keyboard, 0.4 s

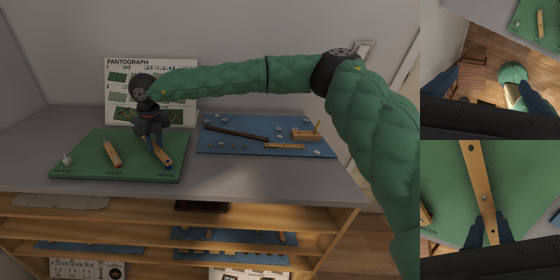R -189 409 554, -1 100 2, 79 0 61, 23. L -589 -20 335, 0 100 0, 99 0 11, 110. Base. Head -6 34. Camera 465, 0 57 82, 100 0 0

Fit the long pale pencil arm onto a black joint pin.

R> f9 k1 x23
